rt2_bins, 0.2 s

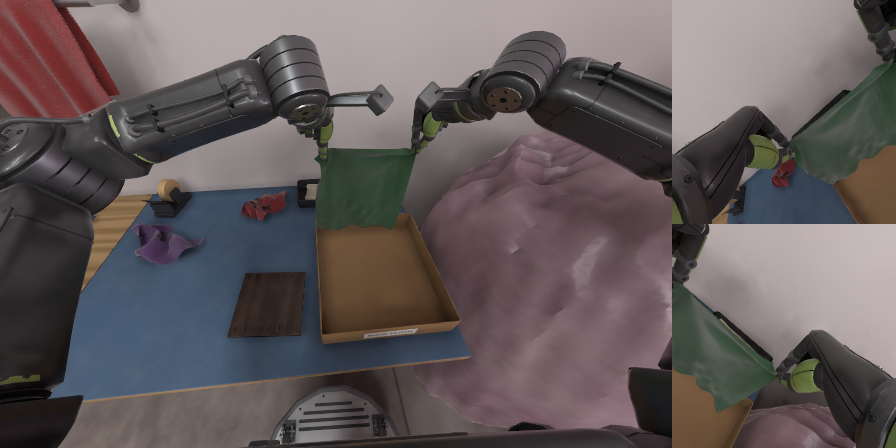R 555 -204 1109, 25 2 -97, 95 20 25, 0, tips 12 41 125, 17 50 125, 6 45 63, -10 43 56, -22 42 51. L 543 1 1108, 25 2 -97, -96 12 -25, 0, tips 18 -39 125, 17 -51 126, 6 -45 63, -10 -43 56, -22 -42 51. Base. Head -3 46. Camera 103 -6 1343, 69 -3 -72, -5 -100 0

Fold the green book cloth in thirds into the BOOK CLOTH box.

0 141 120 127 128 128 128 255 128 128 128 128 128 128 128 128 128 128 128 128 128 128 128 141 120 126 128 128 128 255 128 128 128 128 128 128 128 128 128 128 128 128 128 128 128 128 128 128 128 128
